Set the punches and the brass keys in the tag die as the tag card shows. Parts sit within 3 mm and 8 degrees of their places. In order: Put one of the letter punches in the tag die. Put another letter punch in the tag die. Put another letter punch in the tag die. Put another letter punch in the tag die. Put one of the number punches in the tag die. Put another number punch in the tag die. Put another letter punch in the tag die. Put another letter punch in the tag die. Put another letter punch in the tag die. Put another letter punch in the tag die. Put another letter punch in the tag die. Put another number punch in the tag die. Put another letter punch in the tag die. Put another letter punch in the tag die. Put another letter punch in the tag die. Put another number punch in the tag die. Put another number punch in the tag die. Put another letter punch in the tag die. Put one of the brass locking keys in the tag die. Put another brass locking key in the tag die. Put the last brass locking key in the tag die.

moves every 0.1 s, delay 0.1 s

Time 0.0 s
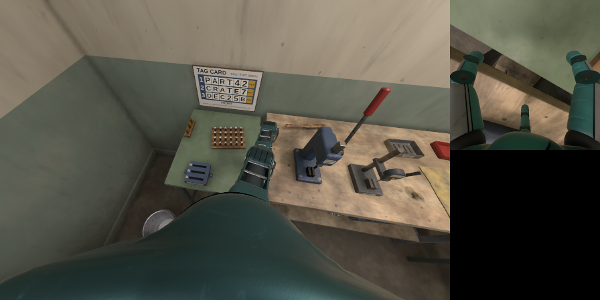C558 R558692349500600500512500599148t500416653i573542653m427542653e537611309

hold
R498500501t500506500i495497500m505497500
R496500502500499500500t500512500i490494500m510494500
R496500502i490494500m510494500
Rt500509500i491495500m509495500
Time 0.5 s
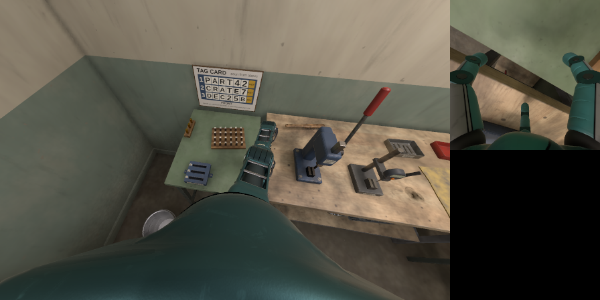C558 R557692349500600500511500599131t500426653i564537653m436537653e536610310

Rt500506500i491495500m509495500
Rt500505500i491495500m509495500
Rt500505500i491495500m509495500
Rt500507500i491495500m509495500
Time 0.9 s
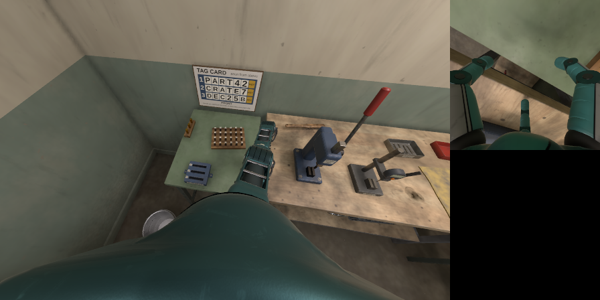C558 R556692349500600500511500599113t500433653i555532653m445532653e536610310

Rt500508500i490495500m510495500
Rt500508500i490494500m510494500
Rt500508500i490494500m510494500
R499500500500499500500t500508500i490494500m510494500
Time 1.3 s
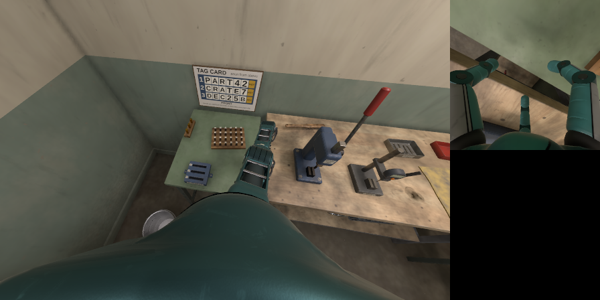C558 R556692349500600500511500599090t500442653i544525653m456525653e536610310

R498501502501497500500t500508500i490494500m510494500
R495502504502495500500t500508500i489494500m511494500
R492502507503492500500t500511500i489494500m511494500
R489502509504489500500t500512500i489493500m511493500
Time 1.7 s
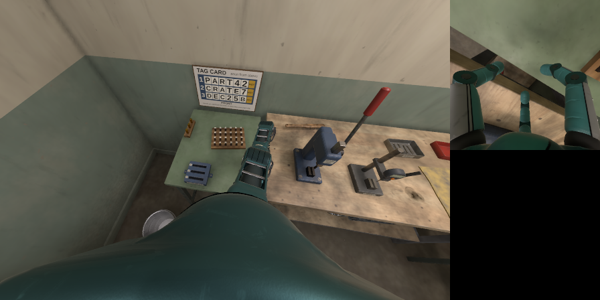C558 R554693351500600503503497600062t500453653i531518653m469518653e534612309

R486503510506487499500t500512500i489493500m511493500
R483503510506484499500t500513499i489493499m511493499
R480501509506482499500t500513499i494497499m506497499
R477500508507480499500t500513500i495497500m505497500
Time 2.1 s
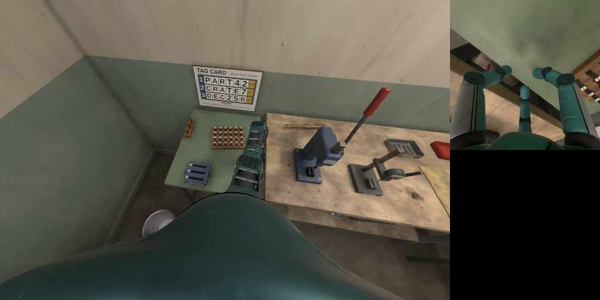C558 R548693355499599510483490598035t500467653i520511653m480511653e529618306

R475499506507478499500t500512500
R473497504506477498500t500501499i495497498m505497498
R472495501506477497500t500508496i486492493m514492493
R471493497506476497500t500501500i499499500m501499500
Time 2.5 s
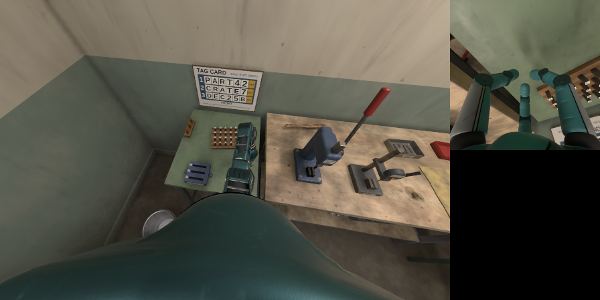C558 R535692358496598520448481583018t500478651i513507651m487507651e518629296

R472491492506476496500t500508498i494497497m506497497
R473489489505476496500t500510497i491495495m509495495
R475487486504477496500t500500501i505503502m495503502
R478486484504479495500
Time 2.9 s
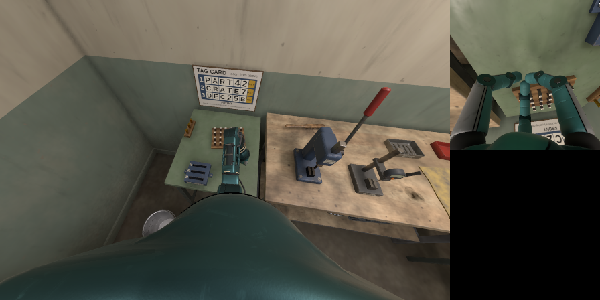C558 R524687353494596526421480557002t500488649i507504648m493504648e511637284

R480486482504480495500
R483486480503481495500
R486486480502483495500
R488486481502486495500
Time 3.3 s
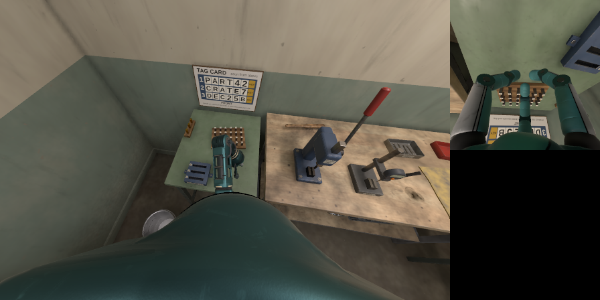C558 R516681345494596529406485531019t500481652i515509652m485509652e508642271

R491488483502488496500
R493490486501490497500
R496491489501492497500
R497494492501495498500
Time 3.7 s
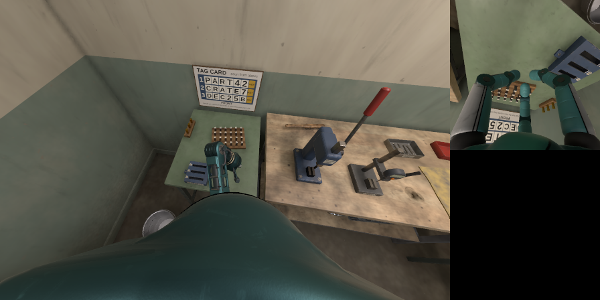C558 R513676339495595530402490516020t500481652i516509652m484509652e508644264

R498497495500497499500
hold
R500500500500500500500
hold
hold
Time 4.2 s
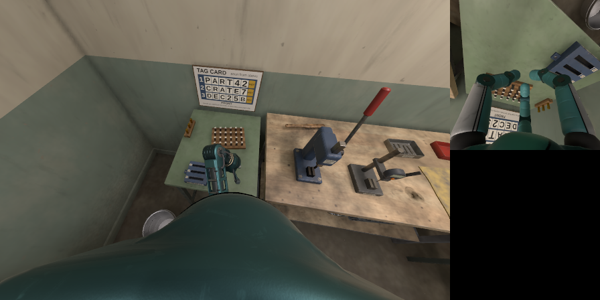C558 R512675337495595530401491513020t500481652i516509652m484509652e507645262

hold
B500500505
B500500516
B500500529
R499500500 B500500541
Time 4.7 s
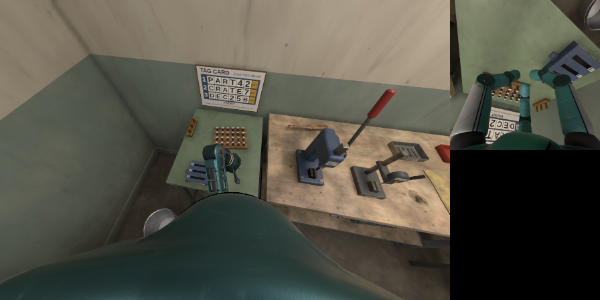C558 R512675337495595530401490513020t500481652i516509652m484509652e507645262

B500500551
B500500560
R499500500 B500500566
B500500572
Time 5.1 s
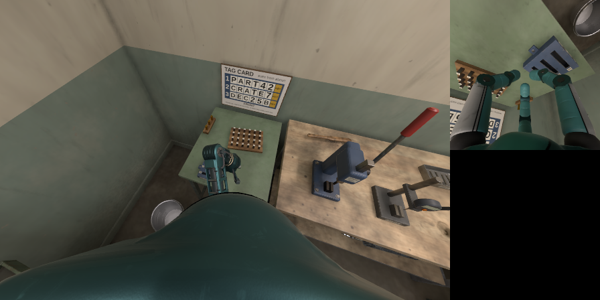C558 R512675337495595530401491513020t500481652i516509652m484509652e507645262

B500500575
B500500576
B500500575
B500500573
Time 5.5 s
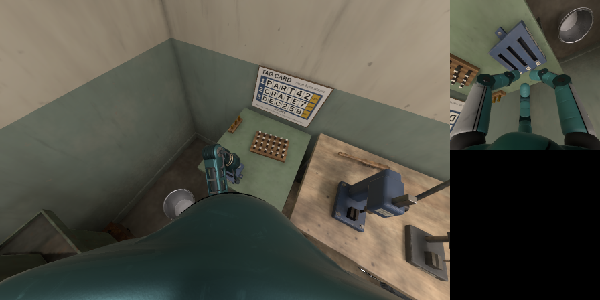C558 R512675337495595530401491513020t500481652i516509652m484509652e507645262

B500500568
B500500561
B500500552
B500500542
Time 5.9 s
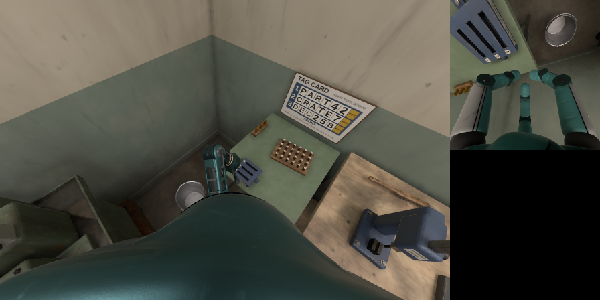C558 R512675337495595530401491513020t500481652i516509652m484509652e508645262

B500500531
B500500519
R501500500 B501500507
B509500500
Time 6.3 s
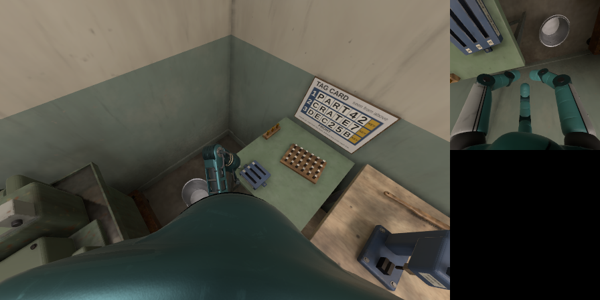C558 R512675337495595530401491513020t500481652i516509652m484509652e508645263

R501500500 B522500499
B536500499
B547500499
B555500499
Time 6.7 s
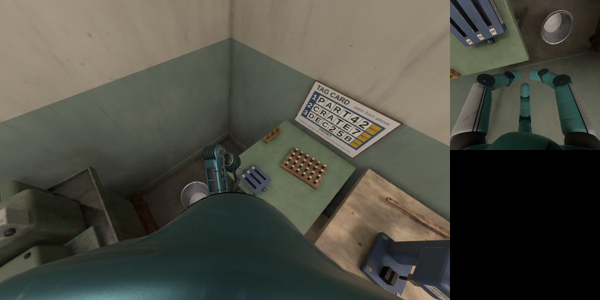C557 R512675338495595531401490513020t500481652i516509652m484509652e507645262

B559500500
B559500500
B555500500
B548500499
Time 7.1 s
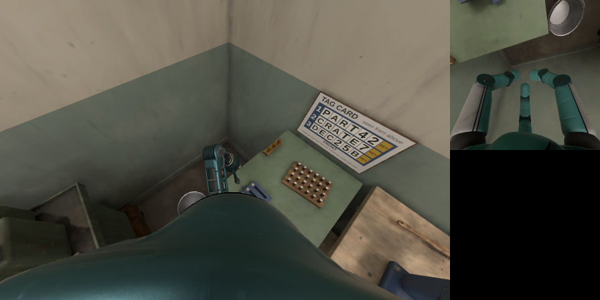C558 R512675337495595530401491513020t500481652i516509652m484509652e507645259

B537500500
B524500500
hold
B501500495
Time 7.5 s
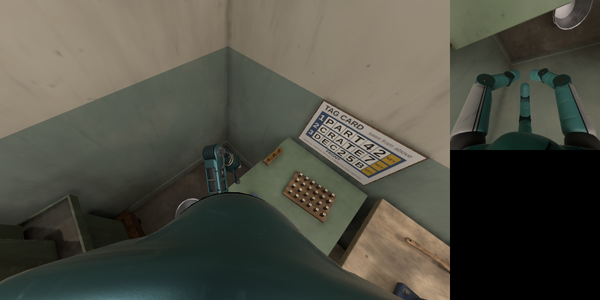C558 R512676336495595530401491513020t500481652i516509652m484509652e507645260

B499500488
B500500479
R501501502 B500500470
B500500461
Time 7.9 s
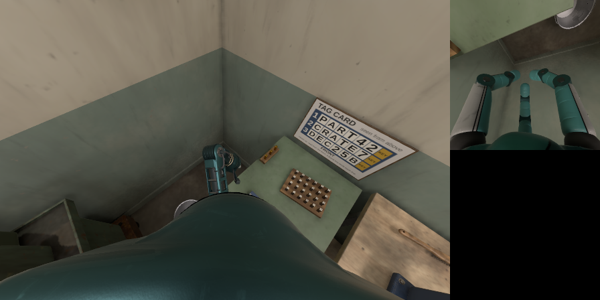C557 R512675337495595530401491513020t500481652i516509652m484509652e508645263

B500500454
R501499499 B500500447
B500500441
B500500435
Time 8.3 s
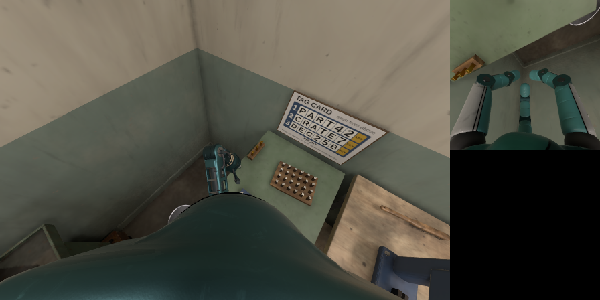C557 R513675337495595530401491513020t500481652i516509652m484509652e508645263

B500500430
R501501501 B500500426
R501500500 B500500423
B500500420
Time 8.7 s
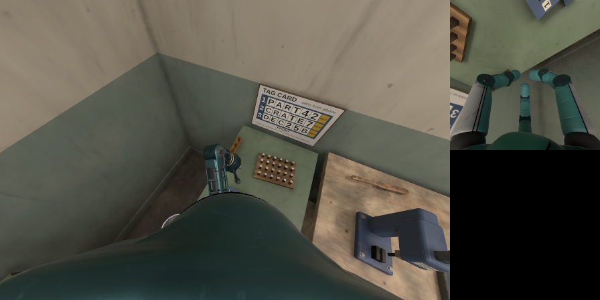C558 R513675337495595530401491513020t500481652i516509652m484509652e508645262

B500500419
B500500418
B500500419
B500500419
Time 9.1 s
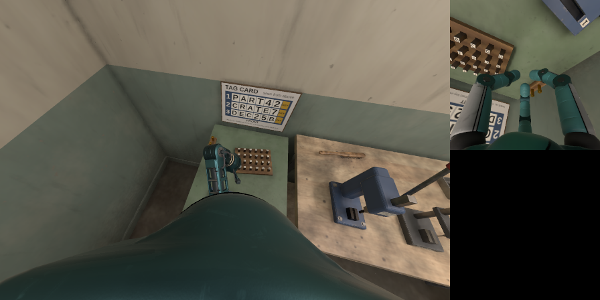C558 R513675337495595530401490513020t500481652i516509652m484509652e506645262

B500500422
B500500426
B500500430
B500500435
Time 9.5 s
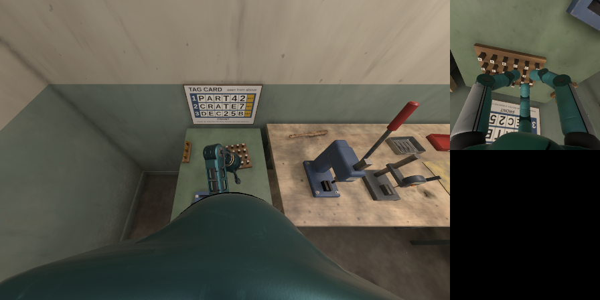C558 R513675337495595530401490513020t500481652i516509652m484509652e507645262

B500500441
R499500500 B500500447
B500500454
B500500462
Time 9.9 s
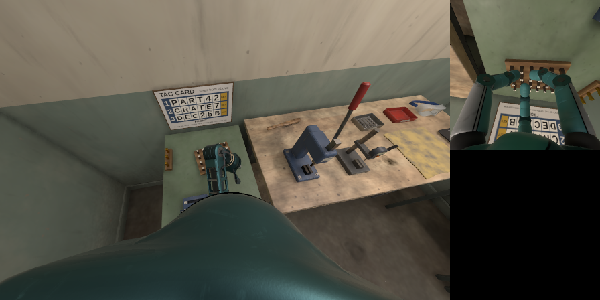C558 R513675337495595530401490513020t500481652i516509652m484509652e507645262

B500500470
R499500500 B500500478
B500500487
hold
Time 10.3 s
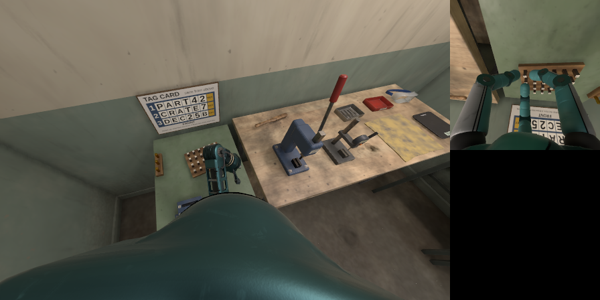C558 R512675337495595530401490513020t500481652i516509652m484509652e507645262

hold
B500500500
R498501503
R496502507
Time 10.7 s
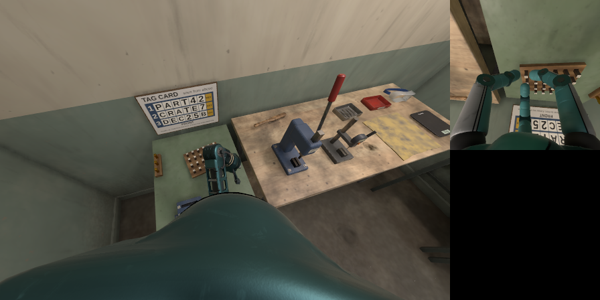C558 R512675337495595530401491513020t500481652i516509652m484509652e508645262

R492504513499499500500
R488505519498498501500
R484507525498498501500
R481508531497498500500
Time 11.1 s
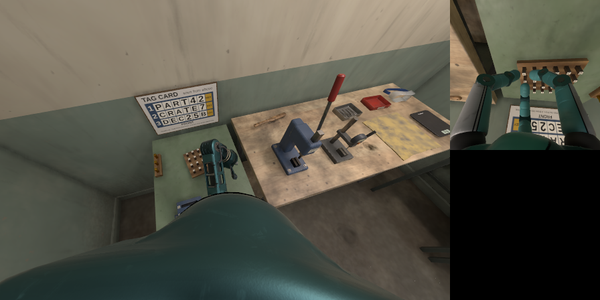C558 R508677344494596528401490512020t500481652i516509652m484509652e506643268

R478510535497498500500
R477510537497498501500
R477510536498498501500
R479509534498498501500
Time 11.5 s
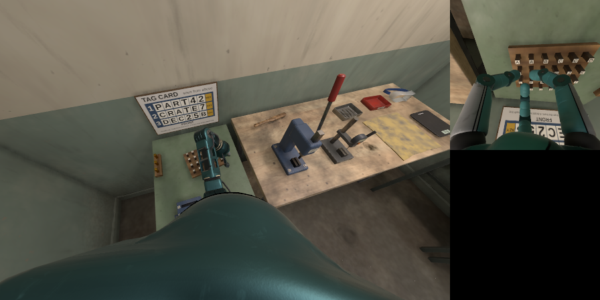C558 R498681359493597523401490509020t500481652i516509652m484509652e501637282

R482508529498498501500
R485508525498498500500
R487509521498498500500
R489510517
